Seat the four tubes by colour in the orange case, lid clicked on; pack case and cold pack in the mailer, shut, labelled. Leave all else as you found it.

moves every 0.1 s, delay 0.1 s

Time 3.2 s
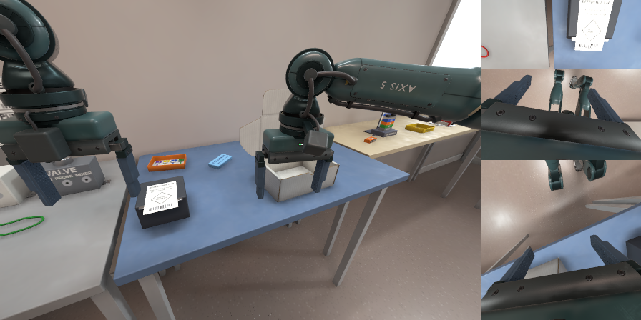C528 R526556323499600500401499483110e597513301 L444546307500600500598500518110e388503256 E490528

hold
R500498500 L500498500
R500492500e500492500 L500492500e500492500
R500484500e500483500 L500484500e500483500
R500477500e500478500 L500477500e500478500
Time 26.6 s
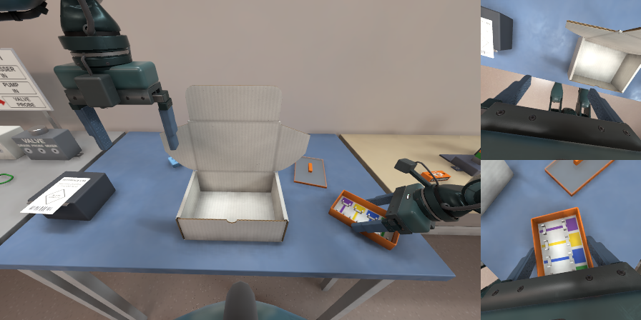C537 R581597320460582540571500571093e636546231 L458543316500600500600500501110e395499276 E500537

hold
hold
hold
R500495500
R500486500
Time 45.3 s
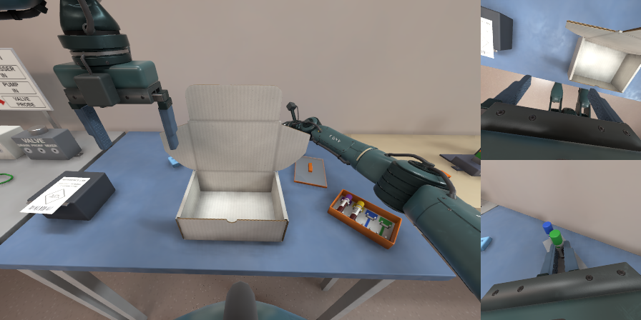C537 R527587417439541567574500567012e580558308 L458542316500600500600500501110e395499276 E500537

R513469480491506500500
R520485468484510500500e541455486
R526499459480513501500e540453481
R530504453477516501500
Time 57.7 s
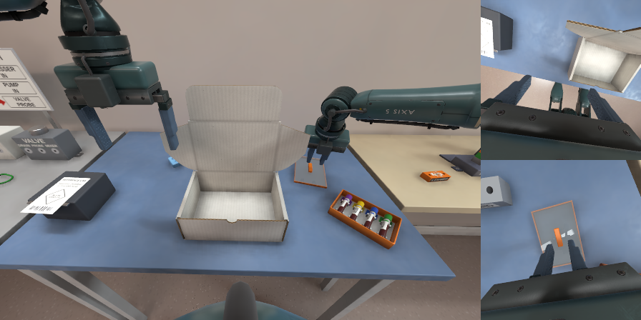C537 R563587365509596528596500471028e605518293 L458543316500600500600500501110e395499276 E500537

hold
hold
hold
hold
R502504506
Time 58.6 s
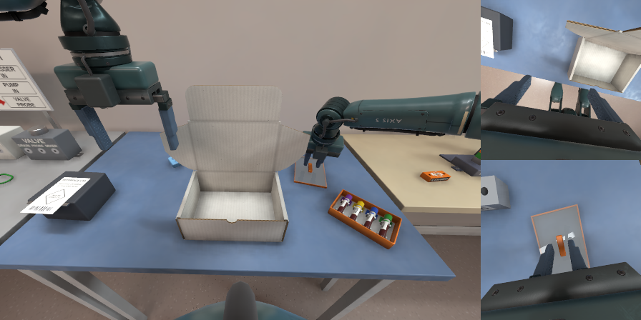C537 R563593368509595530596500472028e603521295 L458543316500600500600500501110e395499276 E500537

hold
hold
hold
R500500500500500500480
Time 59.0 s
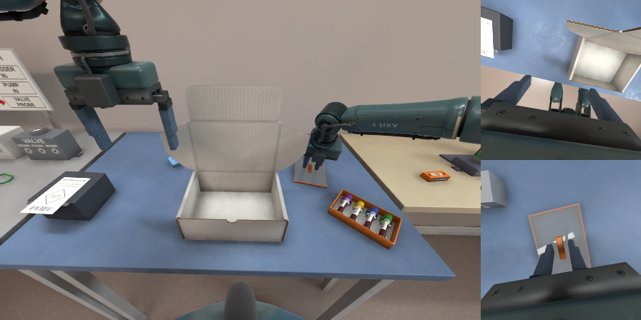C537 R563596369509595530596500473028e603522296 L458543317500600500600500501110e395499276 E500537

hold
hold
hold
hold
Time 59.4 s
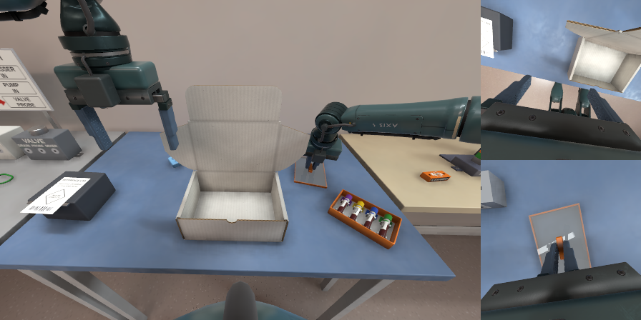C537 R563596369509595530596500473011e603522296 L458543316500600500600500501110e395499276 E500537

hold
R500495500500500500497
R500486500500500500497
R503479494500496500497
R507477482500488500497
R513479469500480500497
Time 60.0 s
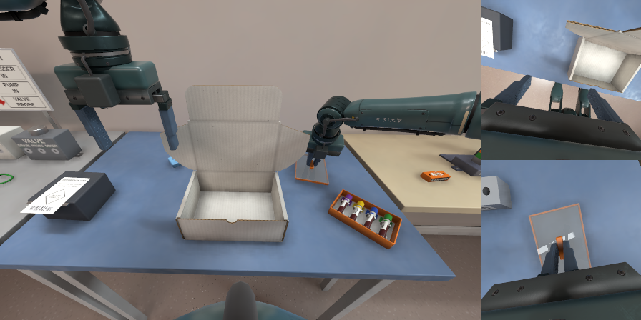C537 R564591368508595530597500475011e604521294 L458543316500600500600500501110e395499276 E500537

R517485457500473500497
R519491451500468500497e542507452
R520493449500466500497e540512448
R520493449499467500497e535517447
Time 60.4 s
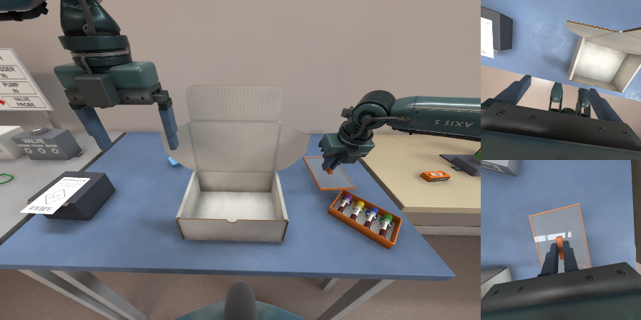C537 R570584352497595531599500511011e620521278 L458543317500600500600500501110e395499276 E500537

R520493449499467500497e530523447
R519497452499469500497e523526451
R517501458500473500497e516525457
R513507468499479500497
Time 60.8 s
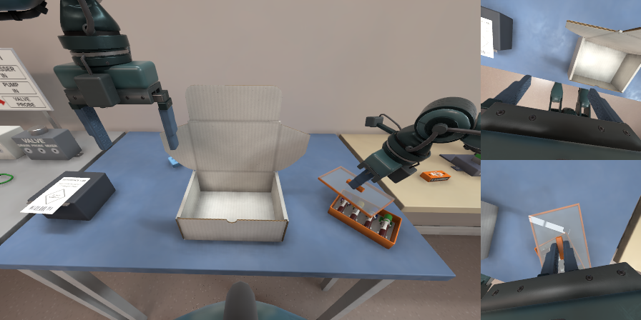C537 R578582331483595526584500554011e633529256 L458542317500600500600500501110e395499276 E500537

R507514481499488500497
R503514492499495500497
R501508498499499500504
hold
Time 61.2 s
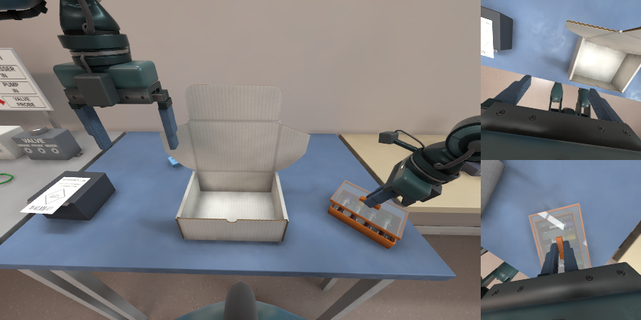C537 R582586322478595522571500570011e636536247 L458542316500600500600500501110e395499276 E500537

R500500500500500500500
hold
hold
R500502498
R499504497
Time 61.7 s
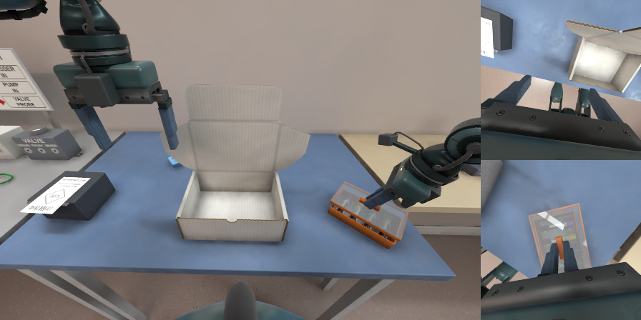C537 R582587321478595522571500571011e636536247 L458542316500600500600500501110e395499276 E500537

R499505497
R499504498500499500500
R499504499
R500505500
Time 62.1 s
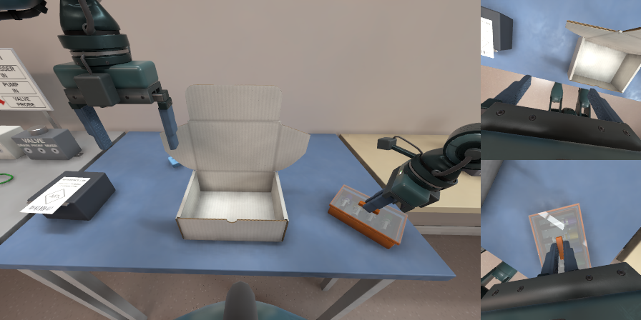C537 R581588320478595521570500571011e636537246 L458542316500600500600500501110e395499276 E500537

R500505500
R500505500
R500504500
hold
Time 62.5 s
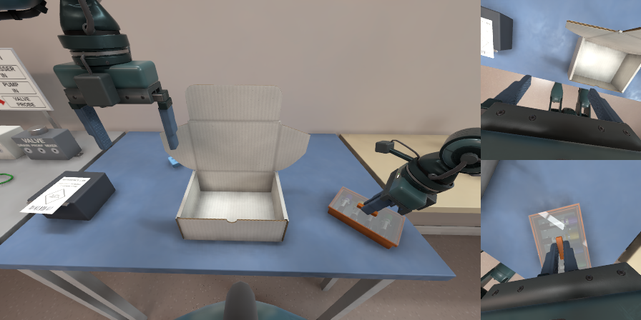C537 R581591320478595521570500571011e636537246 L458542316500600500600500501110e395499276 E500537

hold
R500502500
R500505500
R500507500
R500509500
R500511500
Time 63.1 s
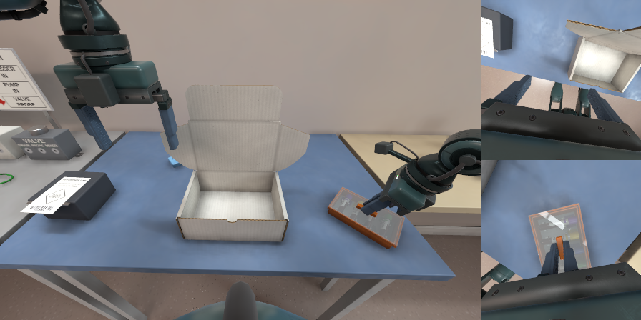C537 R581591321478595522570500571011e636537247 L458542317500600500600500501110e395499276 E500537

R500512500
hold
hold
R500504500
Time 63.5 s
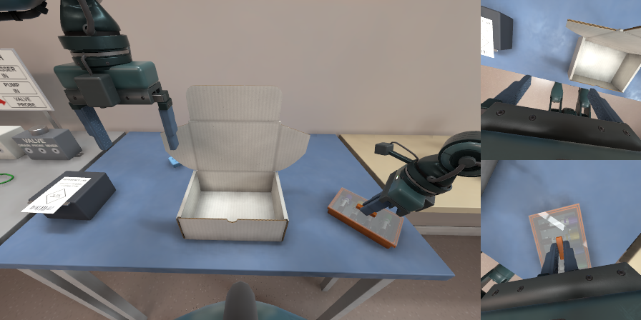C537 R581591321478595523570499571011e636537247 L458542317500600500600500501110e395499277 E500537

R500495500
R494481499499498499500
R486467498500496500500
R471464495500491500500
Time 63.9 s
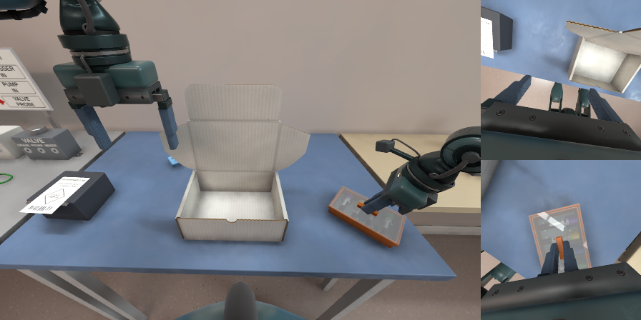C537 R579586320478595521569500572011e635535248 L458542316500600500600500501110e395499276 E500537

R458468492500486500500e492476524
R453469488500483500500e489472526
R453467484500483500500e488472524
R455466482500483500500e487472522
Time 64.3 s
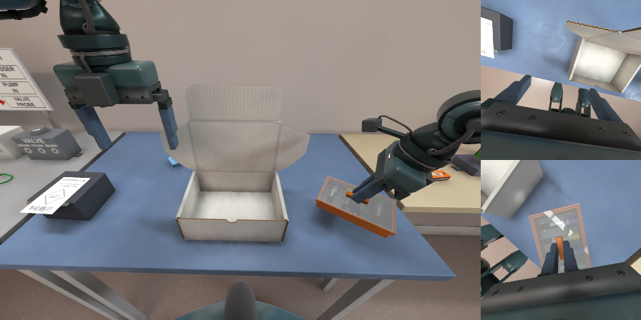C537 R565574317475595517556500583011e633528255 L458542316500600500600500501110e395499276 E500537

R457467482500483500500e484472522
R454471485500484501500e479471525
R450476490500485501500e473470530
R446484498500486501500e466471536
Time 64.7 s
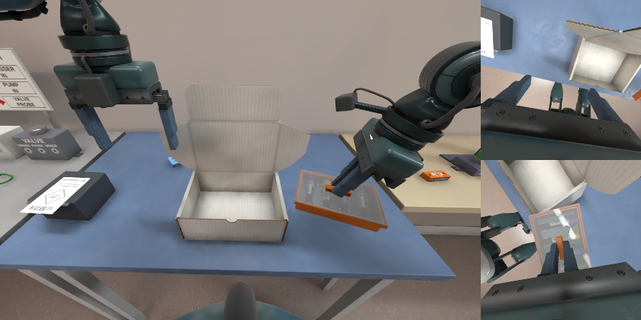C537 R546561310472595510534500594011e626516265 L458542316500600500600500501110e395499276 E500537

R444492505500487500500e460475540
R444500511500489501500e456481540
R445505515500491501500e454487538
R446509518500492501500e452493536
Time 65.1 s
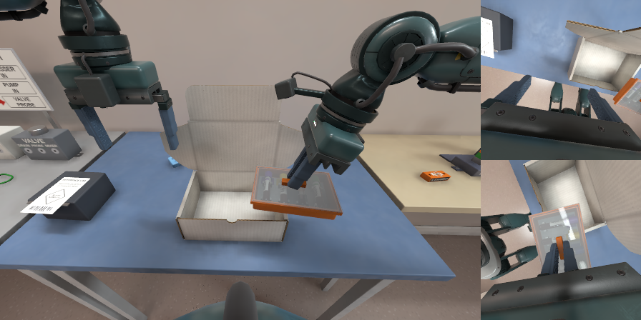C537 R523557311470595505516500599011e609505281 L458543316500600500600500501110e395499276 E500537

R448512519500493501500e452498533
R452514518500494501500
R458516516501494501500
R471516511501496500500
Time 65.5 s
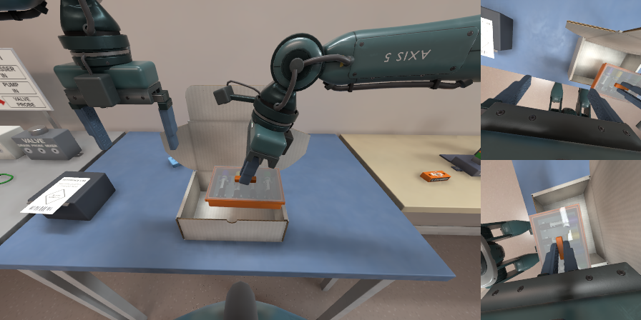C537 R501562318470595501505501600011e589503295 L458543316500600500600500501110e395499276 E500537

R484514507501498500500
R494508504
R499502502500500501500
hold
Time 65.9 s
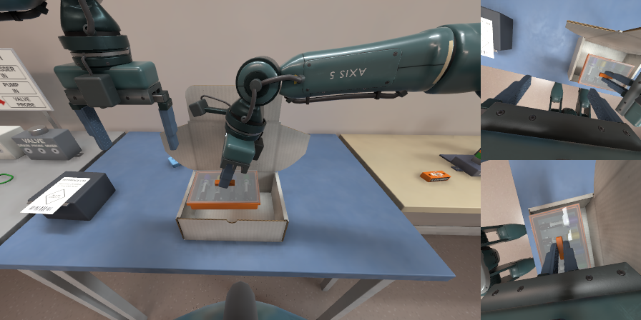C537 R492567321470595500501500600011e581506300 L458543316500600500600500501110e395499276 E500537

hold
R502506502
R504513504500501500500
R504522504
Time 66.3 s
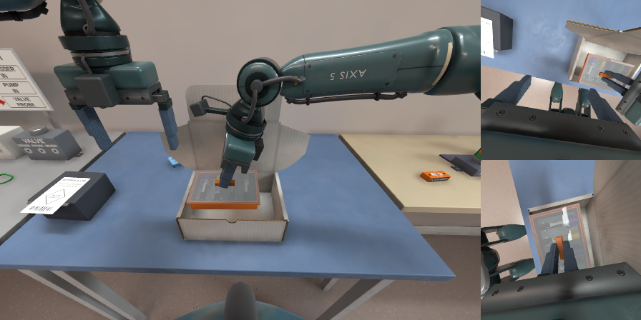C537 R493569321469595500501500600011e581507301 L458543317500600500600500501110e395499276 E500537

R504528504500501500500
R502531502
R501530501e497510505
R500527499e496508504
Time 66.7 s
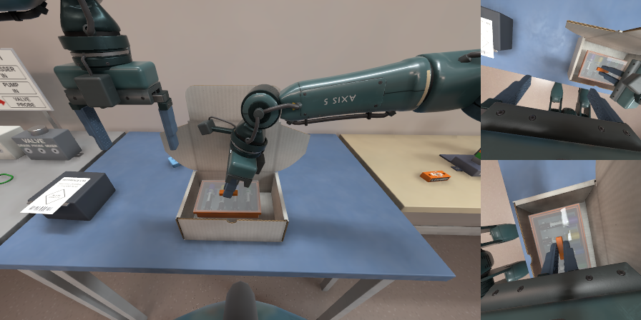C537 R494581323469595500502500600011e581512303 L458543316500600500600500501110e395499276 E500537

R500523500e497508504
R500518500
R500512500
hold
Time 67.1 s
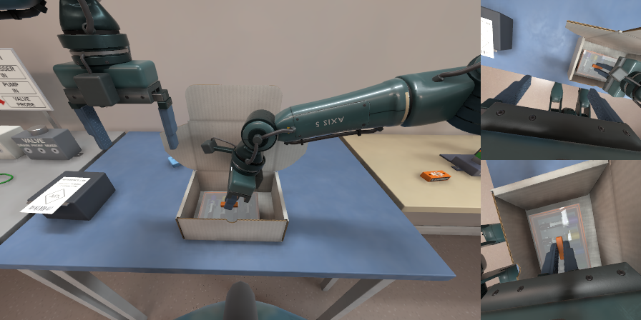C537 R494589323469595500502500600011e580515304 L458542316500600500600500501110e395499276 E500537

R501502499
hold
hold
R500500500500500500500
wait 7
R500500500500500500512
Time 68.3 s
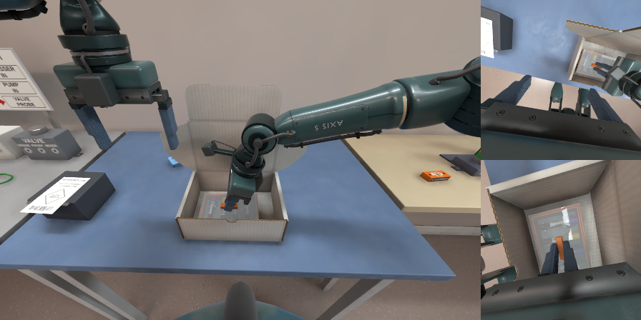C537 R494590323469595501502500600011e580515305 L458542317500600500600500501110e395499276 E500537

hold
hold
hold
R500499500 L498501500500499500500
R500493500 L492504501500495500500
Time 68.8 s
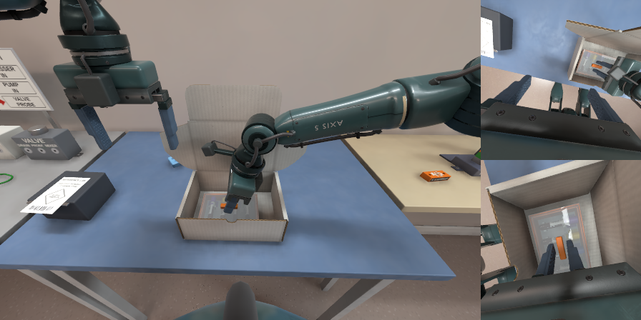C537 R494590323469595501502500600023e580515305 L458542316500600500600500501110e394499276 E500537

R501484500 L484507503500490499495
R501471500 L474512505499482498500
R505463498500501500500 L467517509499475497493
R520465493502502501500 L463520514499470496500e480517486
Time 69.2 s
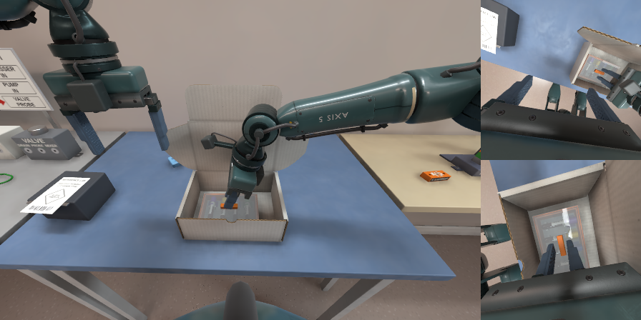C537 R494581323469595501502500600023e583511302 L450546318502600500598498520101e388504272 E500537

R535472489503503502500 L465520520498468495496e483516488
R545478486504504503500 L471519526497467494500e490514496
R547483485504504504500 L478519533496467494496e498510505
R549485487504504503500 L487518542494466493500e508505517
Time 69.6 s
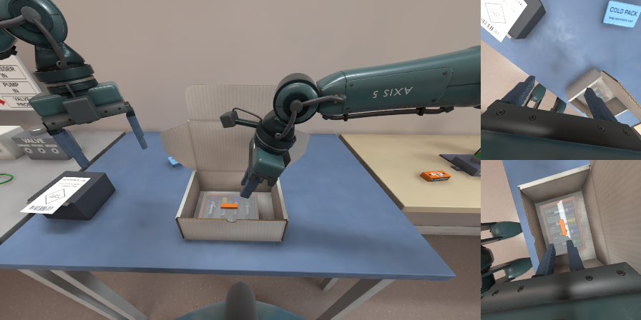C537 R507571319466594506506496600023e596508294 L437553326509600499582493557096e383509269 E500537

R550486491503503502500 L498515548493468492495
R551486496 L506515552493468492500
R552487501e537516462 L511517552494467493496
R551487506499499499500e527515468 L514518548495467493500
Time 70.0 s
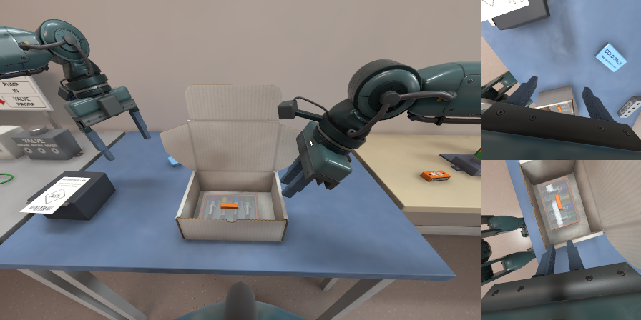C537 R528564314463592512511492599023e617512278 L434561345521598496544494589087e389511279 E500537

R551488510498498498500e521515474 L514519544497467493497
R552490514497497498500e516515479 L515522541498466494500
R551492516497498499500e512513483 L516523537500466494500
R551494517497500499500e509512487 L517526533501466494500
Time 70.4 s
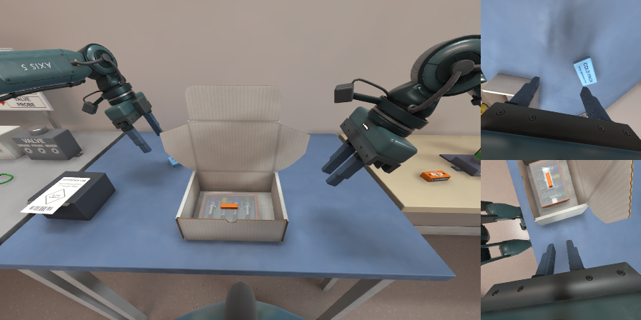C537 R552559319464593508508494600023e628520264 L441570365531595505490498600080e399516292 E500537

R550496516497501499500e507510489 L517528530502467494500
R546499515497502500500e506510491 L515532526502470494500
R539501513497503501500e504507494 L513532521502475494497
R530502511e503504495 L509528514501483496500
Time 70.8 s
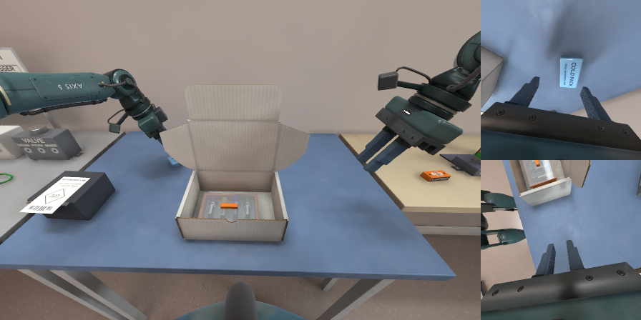C537 R570557324464593505509498600023e630523260 L446581376533592520451498587080e402518295 E500537

R519501507499502500500 L505521507501492498500
R509500503 L502511503
hold
L500500500500500500500
